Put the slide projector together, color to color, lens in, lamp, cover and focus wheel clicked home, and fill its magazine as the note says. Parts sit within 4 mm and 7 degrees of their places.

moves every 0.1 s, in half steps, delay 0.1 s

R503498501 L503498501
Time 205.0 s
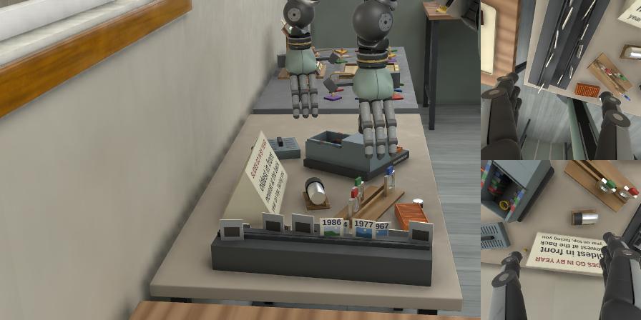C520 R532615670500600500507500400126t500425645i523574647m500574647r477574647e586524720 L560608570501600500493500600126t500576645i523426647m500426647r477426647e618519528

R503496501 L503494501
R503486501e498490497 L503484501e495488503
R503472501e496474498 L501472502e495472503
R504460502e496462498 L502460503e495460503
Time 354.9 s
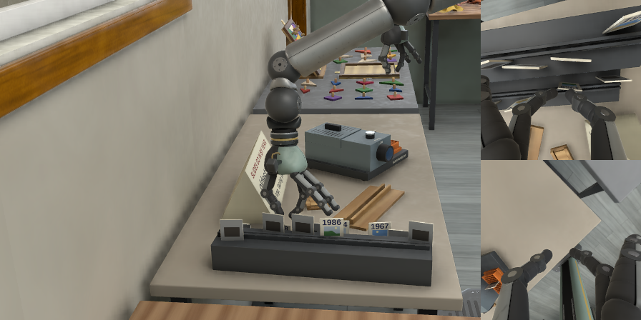C520 R619627810499600499582501557027t500477645i523599632m500521647r477603629e680531843 L516652585499598482410507542011t500516645i523397628m500487646r477397628e583545603

L503498501
hold
Lt500509500m500495499
Lt500512502m500495500
Lt500514502m500495500
Lt500514502m500494501
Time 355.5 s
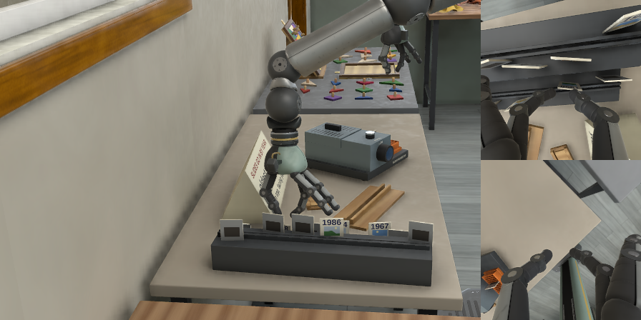C520 R619627810499600499582501557027t500477645i523599632m500521647r477603629e680531843 L516652585499598482410507542023t500524646i523397628m500484646r477397628e583545603

Lt500513501m500494501
Lt500512500
Lt500511499
Lt500510499m500499500
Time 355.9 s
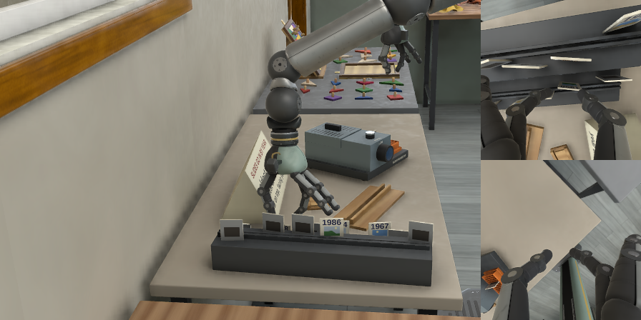C520 R619627810499600499582501557027t500477645i523599632m500521647r477603629e680531843 L516652586499598482410507542042t500538647i523397628m500478647r477397628e583545603

Lt500510499
Lt500509499
Lt500506499
hold
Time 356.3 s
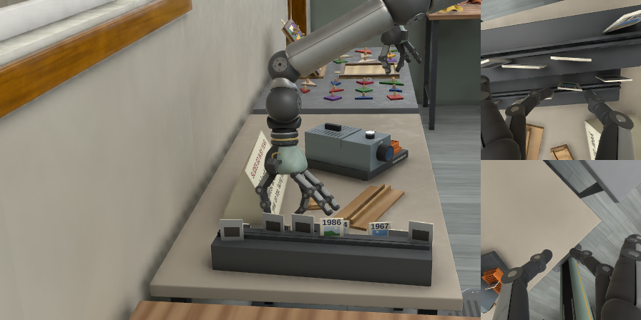C520 R619627810499600499582501557027t500477645i523599632m500521647r477603629e680531843 L516652586499598482410507542053t500548646i523397628m500477647r477397628e583545603

hold
L503506501
L501514502
L501524502
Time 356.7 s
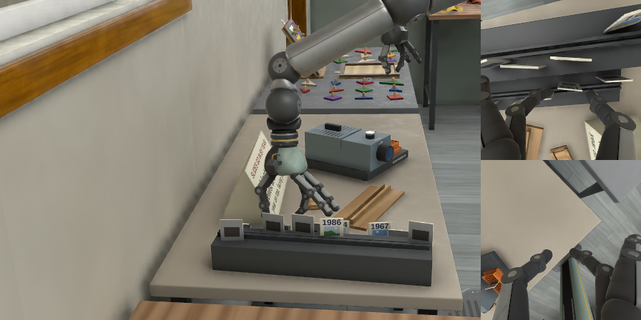C520 R619627810499600499582501557027t500477645i523599632m500521647r477603629e680531843 L516653586499598481410507542056t500551645i523397628m500477647r477397628e582546604

L501532502502502499500
L500526500
L503514501
L504504500
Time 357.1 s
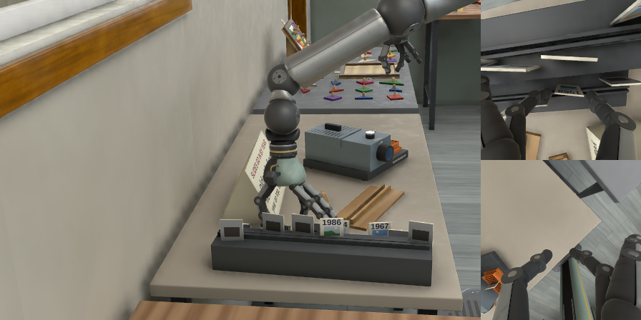C520 R619627810500600499582501557027t500477645i523599632m500521647r477603629e680531843 L515659586499598482410507543056t500551645i523397628m500477647r477397628e581552610

hold
hold
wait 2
L503498498
hold
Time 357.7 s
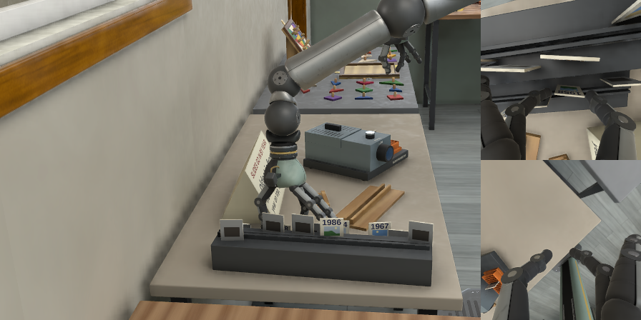C520 R619627810499600499582501557027t500477645i523599632m500521647r477603629e680531843 L515659586499598482410507543056t500551645i523397628m500477647r477397628e582553610

hold
hold
Lt500495500m500506499
Lm500508498
Lm500508498
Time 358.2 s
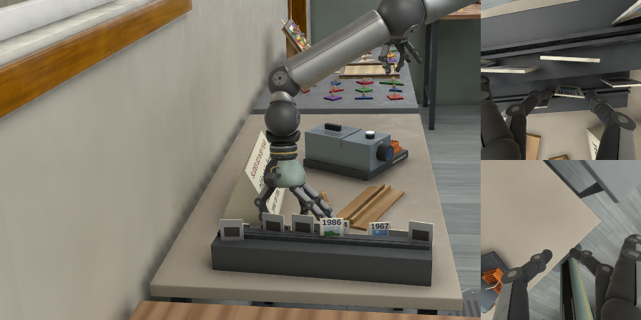C520 R619627810499600499582501557027t500477645i523599632m500521647r477603629e680531843 L515659586499598482410507543051t500549645i523397628m500480646r477397628e582553610

Lm500507499
Lm500507499
Lt500497499m500507498
Lt500496499
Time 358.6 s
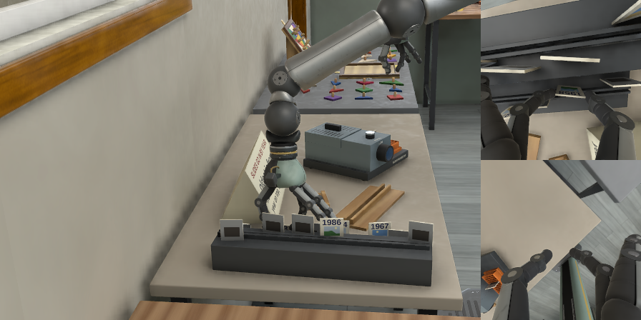C520 R619627810499600499582501557027t500477645i523599632m500521647r477603629e680531843 L515659586499598482410507543045t500548645i523397628m500485646r477397628e582553610

Lt500494499
Lt500493500
Lt500492500
hold
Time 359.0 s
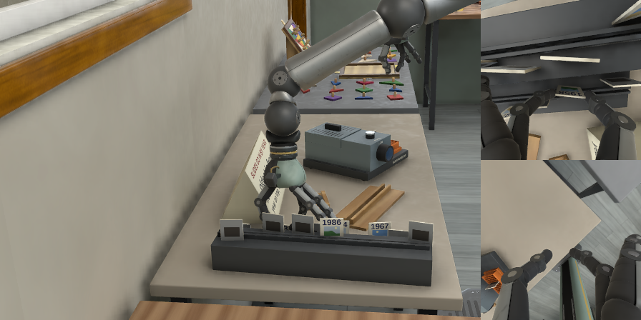C520 R619627810499600499582501557027t500477645i523599632m500521647r477603629e680531843 L515659586499598482410507543044t500547644i523397628m500485646r477397628e582553610

hold
L503490501
L503478501
L504456500
L506434499
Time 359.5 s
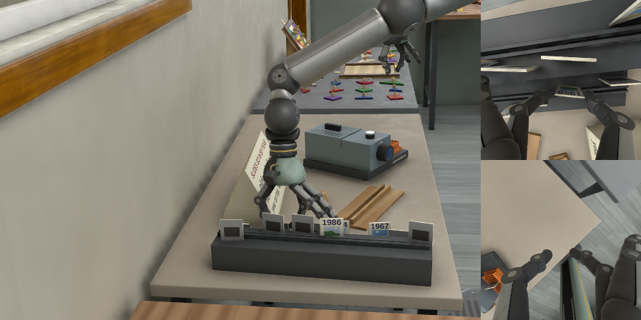C520 R619627810500600499582501557027t500477645i523599632m500521647r477603629e680531843 L515657586499598482410507543044t500546645i523397628m500484646r477397628e582551609

L504408500
L507392505500498500500
L517400522500494500500
L530420540500490500500
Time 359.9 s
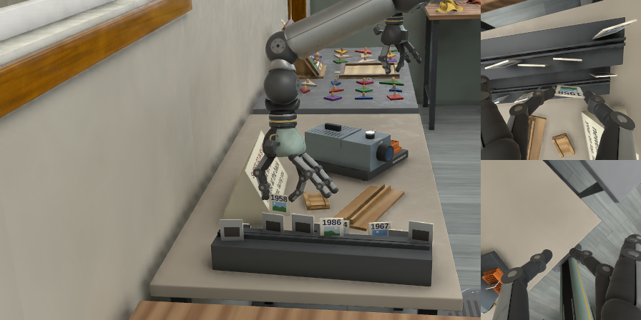C520 R619627810499600499582501557027t500477645i523599632m500521647r477603629e680531843 L516639586499598482410507542044t500546645i523397628m500484646r477397628e584536598

L545448562499484503500
L556472581499478503500
L563488595499474503500e504480495
L568496604499472503500e494480510
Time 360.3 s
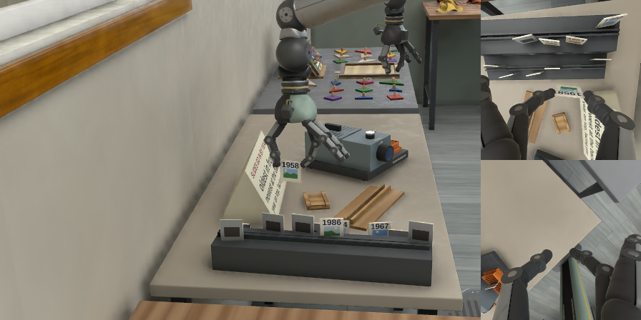C520 R619627810499600499582501557027t500477645i523599632m500521647r477603629e680531843 L525626599499598481405505531044t500546645i523397628m500484646r477397628e589528590

L570500607499470503500e490492515
L573502608502470503500e484488528
L571500604502470503500e480480534
L570498603499468503500e474480547
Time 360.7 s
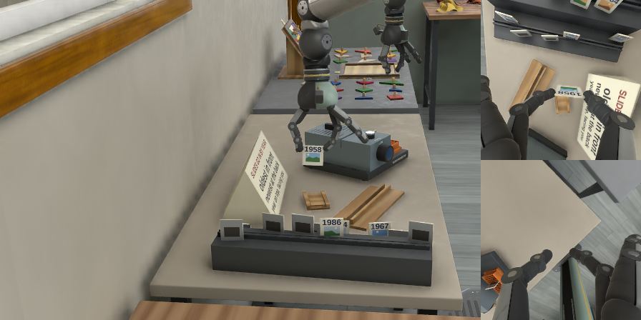C520 R619627810500600499582501557027t500477645i523599632m500521647r477603629e680531843 L540626622500598480401502510044t500546645i523397628m500484646r477397628e588524592

L569498605500468504500e470474561
L571500604500468504500e470480565
L571498604499468503500e469482575
L571500604501468502500e471490579
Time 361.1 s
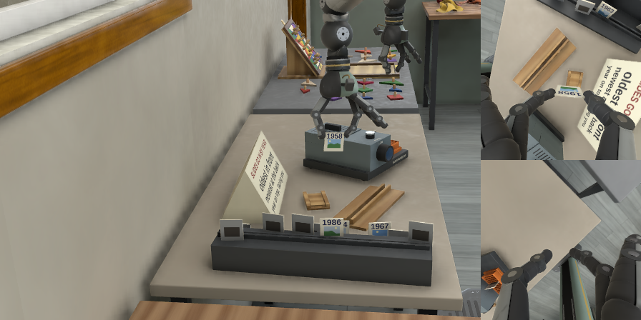C520 R619627810500600499582501557027t500477645i523599632m500521647r477603629e680531843 L555626645501598479401498486044t500546645i523397628m500484646r477397628e582519604

L571500604502470503500e475494586
L571500604500470504500e478488595
L571498604500468504500e482498598
L570498603499468503500e488500599
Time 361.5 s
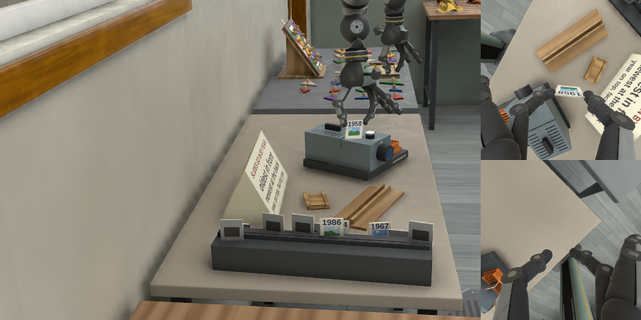C520 R619627810500600499582501557027t500477645i523599632m500521647r477603629e680531843 L571626669502598479407495464044t500546645i523397628m500484646r477397628e576516624

L570500603501470502500e495496604
L569500601500470504500e501506603
L569500601500470504500e509498605
L569500601502472503500e518498607
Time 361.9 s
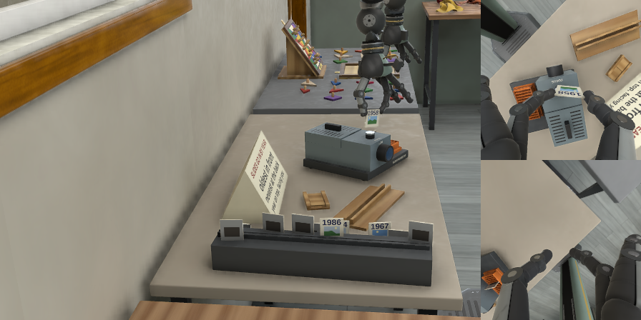C520 R619627810500600499582501557027t500477645i523599632m500521647r477603629e680531843 L585627692504598479418491443044t500546645i523397628m500484646r477397628e575516646

L563510591500474504500e518520596
L556526578499476503500e517538582
L543548559501484502500e517548566
L525564536503490501500
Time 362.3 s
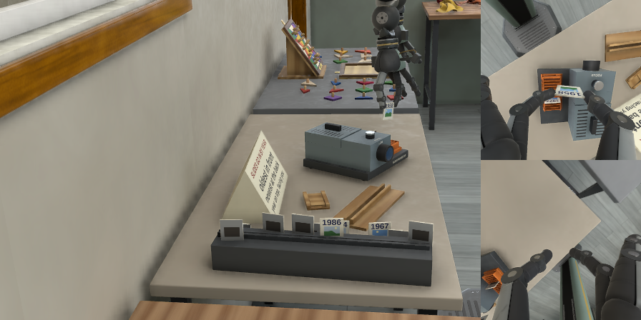C520 R619627810499600499582501557027t500477645i523599632m500521647r477603629e680530843 L599630712505598479431488428044t500546645i523397628m500484646r477397628e579520668

L512566516
L504556502e503552510
L503538498
L502518496
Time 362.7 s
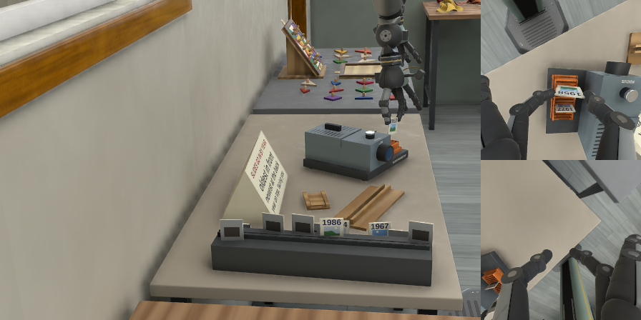C520 R619627810499600499582501557027t500477645i523599632m500521647r477603629e680531843 L602643718506598480435488425044t500546645i523397628m500484646r477397628e581532675

hold
hold
hold
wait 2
L500500496
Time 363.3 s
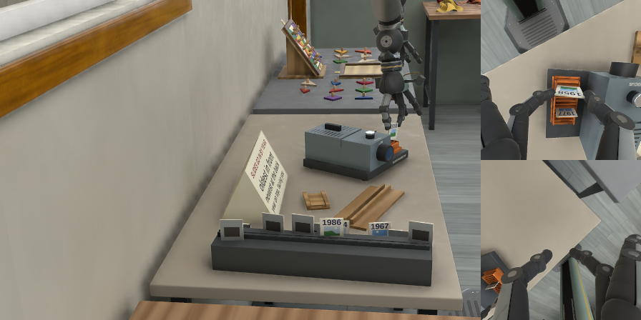C520 R619627810499600499582501557027t500477645i523599632m500521647r477603629e680531843 L602646718506598480435489425044t500546645i523397628m500484646r477397628e581534675

hold
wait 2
L501500497
L500504496
L501510495
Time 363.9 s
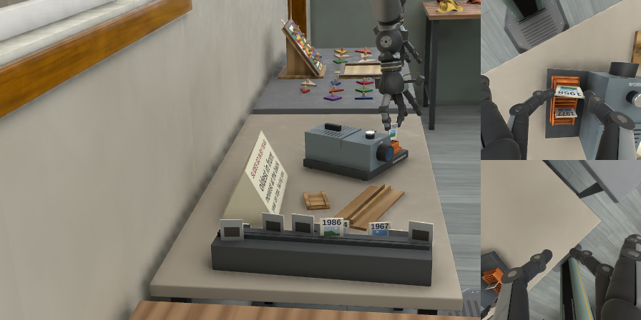C520 R619627810499600499582501557027t500477645i523599632m500521647r477603629e680531843 L602646717506598480435489425044t500546645i523397628m500484646r477397628e581534674

L501512495
L502510499
L503506501502500499500
L501506497508500493500
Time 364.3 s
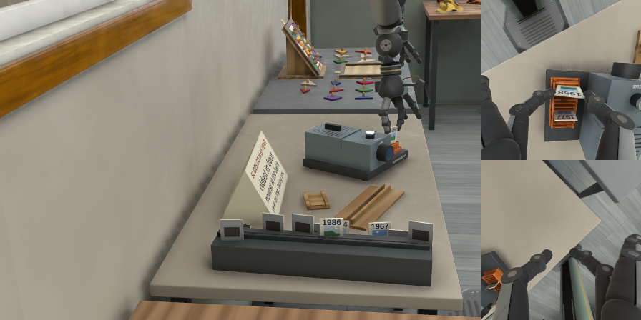C520 R619627810499600499582501557027t500477645i523599632m500521647r477603629e680531843 L602649717506598480435489425044t500546645i523397628m500484646r477397628e581536675

L495508491515500489500
L493514488518500487500
L496518489515500487500
L498518492508500491500
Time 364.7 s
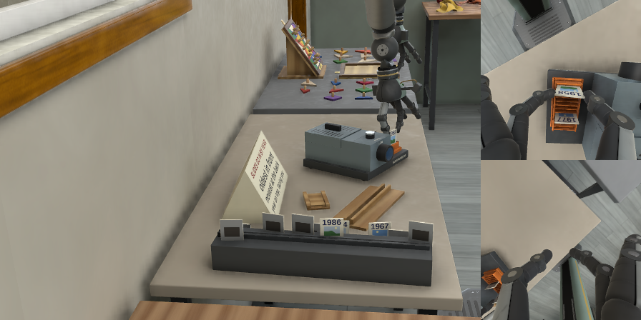C520 R619627810499600499582501557027t500477645i523599632m500521647r477603629e680531843 L601651716513599489434500425044t500546645i523397628m500484646r477397628e578538666

L498514497504500495500
L502506499503500498500
hold
hold
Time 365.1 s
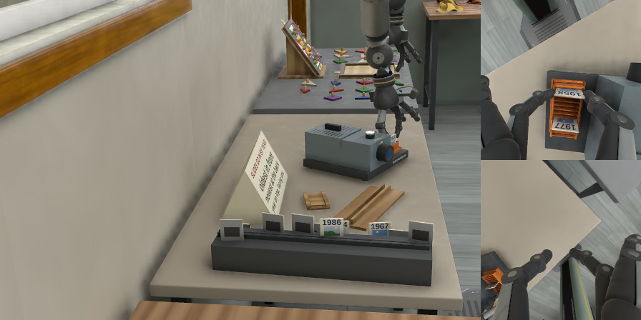C520 R619627810499600499582501557027t500477645i523599632m500521647r477603629e680531843 L601654716518598494434507425044t500545645i523397628m500484646r477397628e577540662

hold
L501500497t500512499m500496499
Lt500514498
Lt500514498
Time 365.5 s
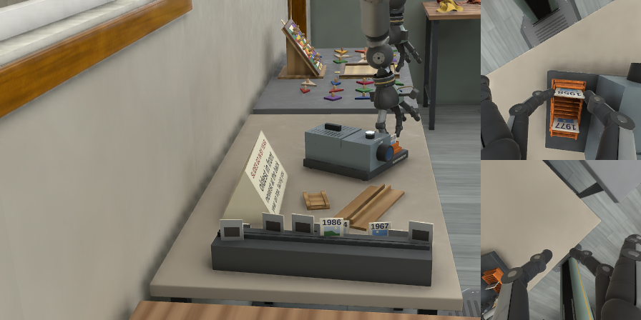C520 R619627810499600499582501557027t500477645i523599632m500521647r477603629e680531843 L601654716518598494434507425046t500547645i523397628m500483646r477397628e577540661

Lt500506500m500494501
Lt500497501m500496501
Lt500491502
Lt500491502
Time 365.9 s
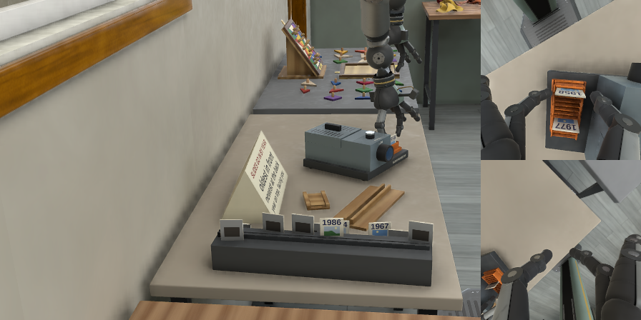C520 R619627810499600499582501557027t500477645i523599632m500521647r477603629e680531843 L601654716518598494434507425062t500557644i523397628m500478646r477397628e577540661

Lt500495501m500500501
Lt500499500
hold
hold
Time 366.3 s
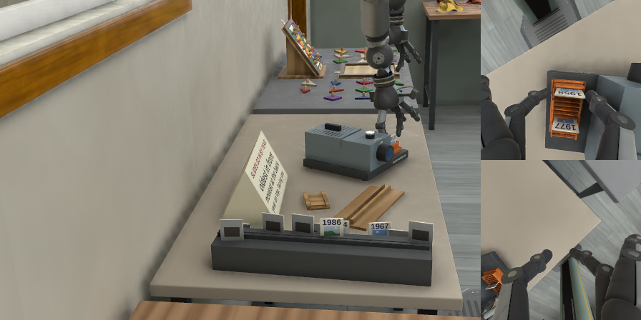C520 R619627810499600499582501557027t500477645i523599632m500521647r477603629e680531843 L601654716518598494434507425056t500550645i523397628m500477647r477397628e577540661

hold
L501492497
L502482496
L503462498
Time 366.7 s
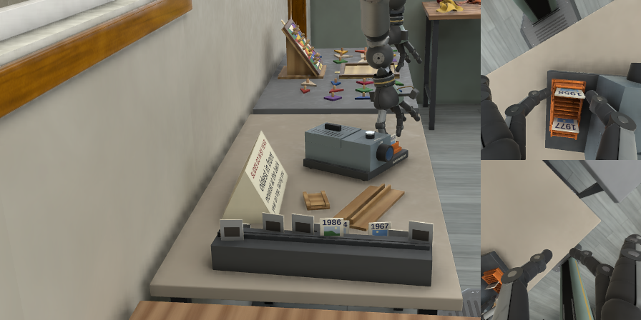C520 R619627810499600499582501557027t500477645i523599632m500521647r477603629e680531843 L601654716518598494434507425056t500550645i523397628m500477647r477397628e577540661

L501442495500498500500
L498430480501494502500e490448474
Re496498500 L496430461501488502500e489448453
L494444437500480500500
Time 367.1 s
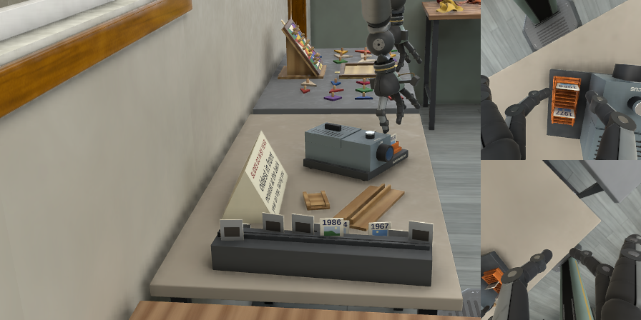C520 R619627810499600499582501557027t500477645i523599632m500521647r477603629e680530843 L601643714517598495436507424056t500551645i523397628m500477647r477397628e575532657

L492464413498472501500
L485484389499466503500
L484498375502460503500e509492363
L485502373502458503500
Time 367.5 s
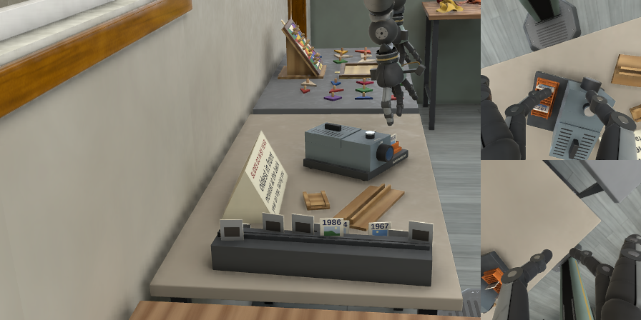C520 R619627810499600499582501557027t500477645i523599632m500521647r477603629e680531843 L598634696516599498452506412056t500551645i523397628m500477647r477397628e574526635

L486502374500458504500
L485502373500458504500
L484504375499460503500
L484504375499460503500e583520363
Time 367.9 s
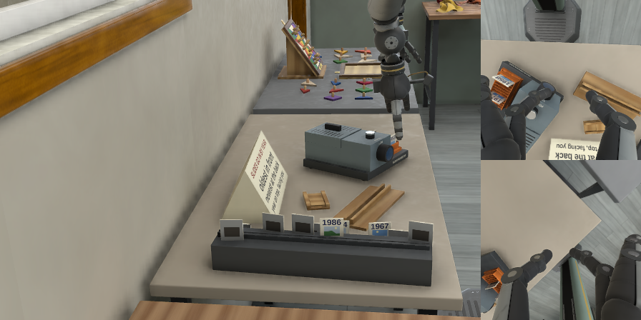C520 R619627810499600499582501557027t500477645i523599632m500521647r477603629e680531843 L595635669513599505483507402056t500551645i523397628m500477647r477397628e582526603

L484504371500458504500e601516366
L485504373500458504500e607514388
Re497498499 L483504374498460504500e615522402
L485504373498460504500e615518418
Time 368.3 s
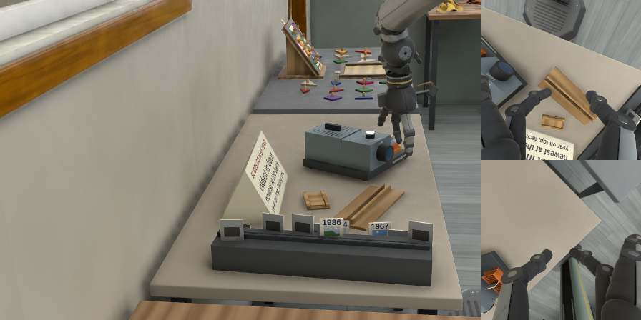C520 R619627810499600499582501557027t500477645i523599632m500521647r477603629e680531843 L591636642508599509514508401056t500551645i523397628m500477647r477397628e603529574

L485502373498458504500
L483502374498458504500
L483504374497458502500
L482504376495458503500
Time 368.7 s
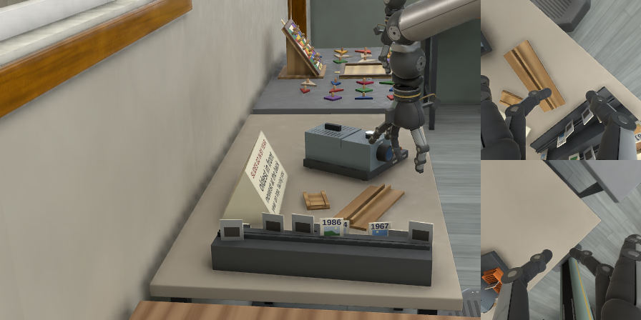C520 R619627810499600499582501557027t500477645i523599632m500521647r477603629e680531843 L588637615503599510544508411056t500551645i523397628m500477647r477397628e629533558

L482504376495458503500
L484502375496458505500
L485502377498458504500
L485504382498460504500
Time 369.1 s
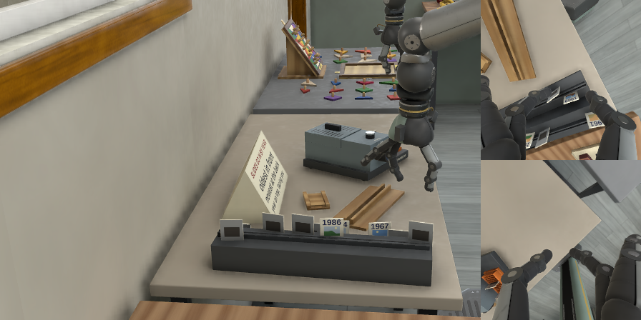C520 R619627810499600499582501557027t500477645i523599632m500521647r477603629e680531843 L583638587498600508570507429056t500551645i523397628m500477647r477397628e644534554

L486504386495464503500e516508500
L489504407497470502500
L489504433498476504500
L494504457497484502500
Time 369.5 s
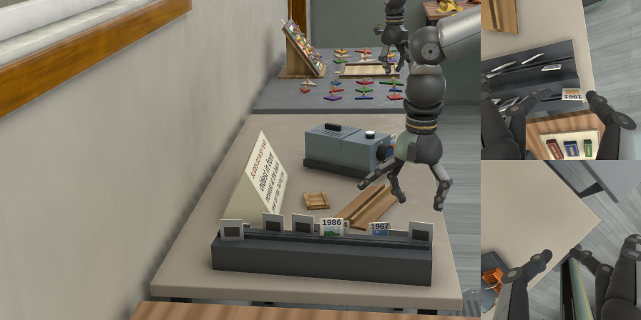C520 R619627810499600499582501557027t500477645i523599632m500521647r477603629e680531843 L579639564495600506587507451056t500551645i523397628m500477647r477397628e649535553

L497502479498494501500
L500500493
hold
hold
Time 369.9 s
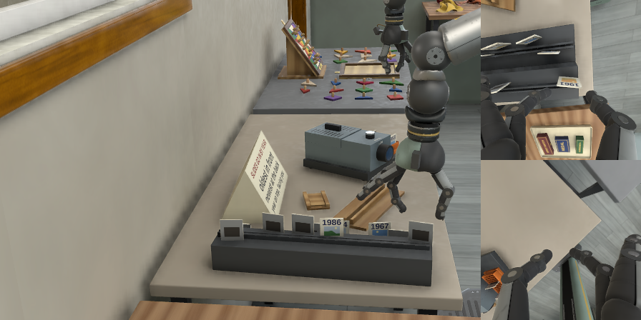C520 R619627810499600499582501557027t500477645i523599632m500521647r477603629e680531843 L578640557494600504590508457056t500551645i523397628m500477647r477397628e649535553

L503498501
hold
L504498502
hold
L502498503
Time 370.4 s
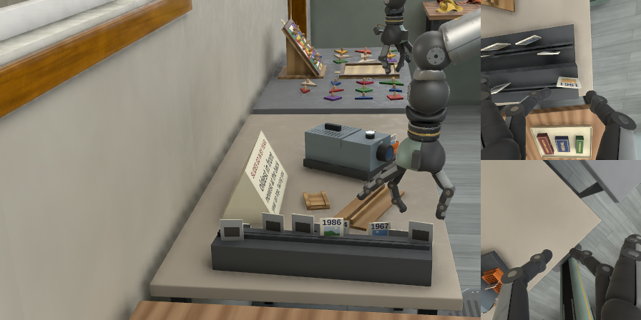C520 R619627810499600499582501557027t500477645i523599632m500521647r477603629e680531843 L579640557493600504590508457056t500551645i523397628m500477647r477397628e649535553

hold
hold
L502506499500498500500
L502514499
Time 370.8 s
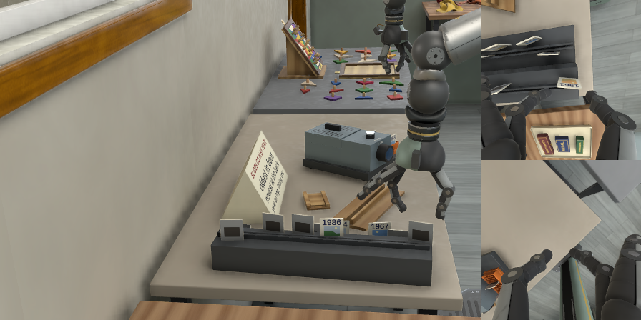C520 R619627810499600499582501557027t500477645i523599632m500521647r477603629e680531843 L578640558493600504590508457056t500551645i523397628m500477647r477397628e649535553

L502524499
L503530501
L503524501
L501514502
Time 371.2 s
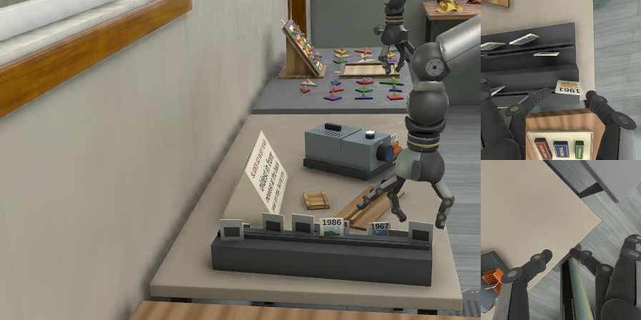C520 R619627810499600499582501557027t500477645i523599632m500521647r477603629e680531843 L578646557494600504590507458056t500551645i523397628m500477647r477397628e646535554

hold
L503500501
hold
hold
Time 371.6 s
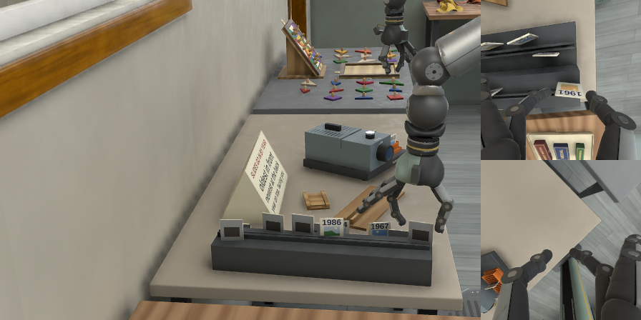C520 R619627810499600499582501557027t500477645i523599632m500521647r477603629e680531843 L578647557494600504590508458056t500551645i523397628m500477647r477397628e645535554

hold
Lt500495500m500505500
Lm500508498
Lt500496500m500508498
Lm500508498
Lm500507499
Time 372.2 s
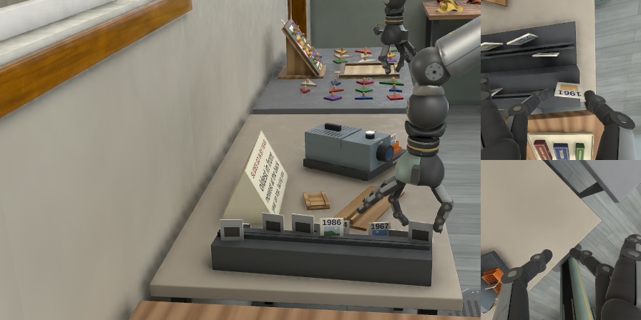C520 R619627810499600499582501557027t500477645i523599632m500521647r477603629e680531843 L578647557494600504590508458046t500547645i523397628m500483646r477397628e645535554

Lt500497500m500507498
Lt500496500
Lt500494500
Lt500493500
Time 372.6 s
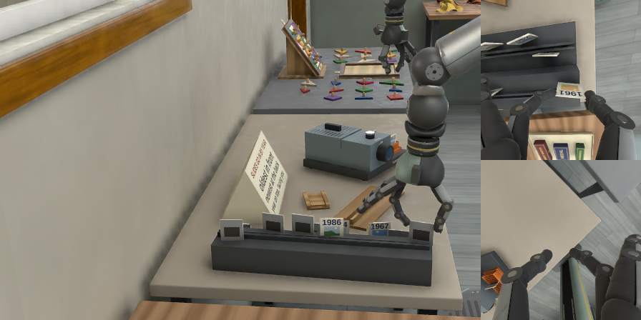C520 R619627810499600499582501557027t500477645i523599632m500521647r477603629e680531843 L578647557494600504590508458044t500548645i523397628m500486645r477397628e645535554

Lt500492499
hold
hold
L503490501
L503482501
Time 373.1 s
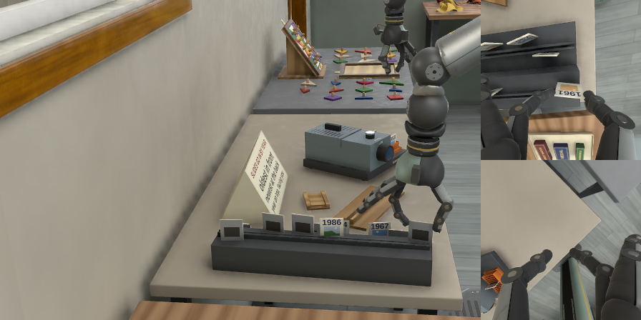C520 R619627810499600499582501557027t500477645i523599632m500521647r477603629e680531843 L578647557494600504590508458044t500545644i523397628m500484646r477397628e645535554

L503470510500502500500
L506458522499506498500
L507452544499514498500
L509456568499520498500
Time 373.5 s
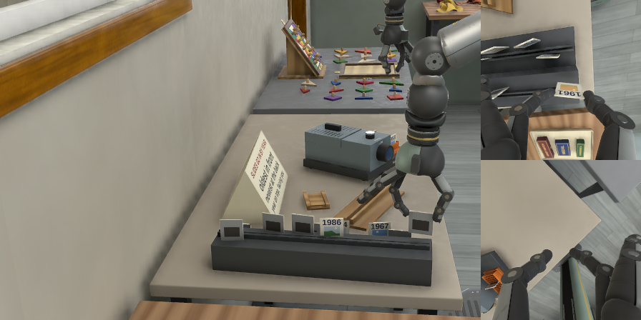C520 R619626810499600499582501557027t500477645i523599632m500521647r477603629e680531843 L579641560494600504590507456044t500545644i523397628m500484646r477397628e648535553

L512468594497528499500
L515482611496536498500
L518492621498540497500
L518494624498540497500
